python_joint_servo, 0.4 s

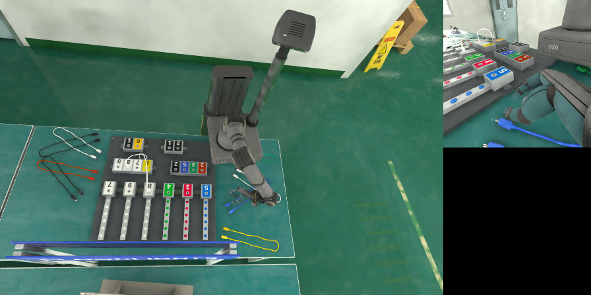R joints 10 60 38 101 -60 98 -122, 383 -21 61, 25 -69 -68, -94 -35 0, 11, tips 12 23 104, 13 56 105, 5 37 62. Torso joints 585. Base. Camera 725 -327 1366, -44 20 -88, 14 98 15
arm.servo_j([0.173, 1.044, 0.669, 1.758, -1.039, 1.705, -2.135])
arm.gripper.move(0.011)
arm.move_thumb(0.012, 0.023, 0.104)
arm.move_index(0.013, 0.056, 0.105)
arm.move_middle(0.005, 0.037, 0.062)
torso.move(0.585)
base.move(0.000, 0.000, 0.000)

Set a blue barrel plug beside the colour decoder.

arm.servo_j([0.133, 1.220, 0.605, 1.635, -1.128, 1.644, -2.126])
arm.move_index(0.012, 0.057, 0.105)
